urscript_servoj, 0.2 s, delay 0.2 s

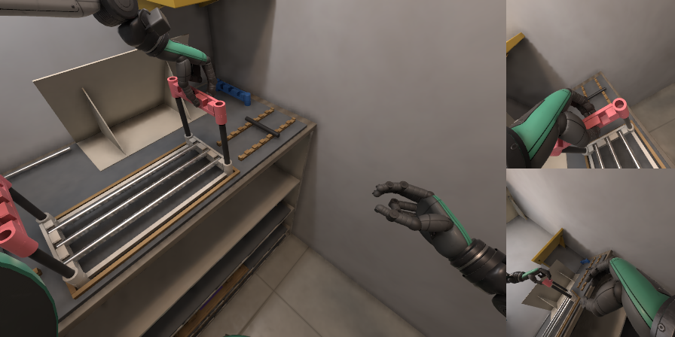R joints 6 77 -41 118 -139 -27 -74, 411 -148 144, 8 100 0, 100 -8 0, 27, tips 15 26 124, 24 68 126, 6 68 126, -10 40 66, -21 40 59. L joints -42 125 39 91 131 -43 -14, 553 261 226, -8 -14 -99, -87 50 1, 18, tips 15 -28 124, 23 -61 125, 6 -61 125, -10 -43 56, -22 -42 51. Torso joints 305. Base. Head 14 43. Camera 109 21 501, 66 18 -73, 25 -97 -2
servoj([0.1087, 1.3511, -0.7172, 2.0584, -2.4336, -0.4751, -1.2977]) # right
rq_move(182) # right
set_thumb([0.015, 0.026, 0.124]) # right
set_index([0.024, 0.068, 0.126]) # right
set_middle([0.006, 0.068, 0.126]) # right
set_ring([-0.010, 0.040, 0.066]) # right
set_little([-0.021, 0.040, 0.059]) # right
servoj([-0.7416, 2.1804, 0.6759, 1.5870, 2.2902, -0.7482, -0.2370]) # left
rq_move(207) # left
set_thumb([0.015, -0.028, 0.124]) # left
set_index([0.023, -0.061, 0.125]) # left
set_middle([0.006, -0.061, 0.125]) # left
set_ring([-0.010, -0.043, 0.056]) # left
set_little([-0.022, -0.042, 0.051]) # left
set_torso([0.305])
set_base([0.000, 0.000, 0.0000])
set_head([0.2502, 0.7508])

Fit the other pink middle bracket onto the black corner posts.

set_middle([0.007, 0.068, 0.125]) # right
set_little([-0.022, 0.040, 0.059]) # right
servoj([-0.7575, 2.1805, 0.6745, 1.5917, 2.2845, -0.7291, -0.2444]) # left
rq_move(246) # left
set_thumb([0.016, -0.045, 0.119]) # left
set_index([0.022, -0.054, 0.122]) # left
set_middle([0.006, -0.052, 0.122]) # left
set_little([-0.021, -0.041, 0.051]) # left
set_base([0.000, 0.000, 0.0005])
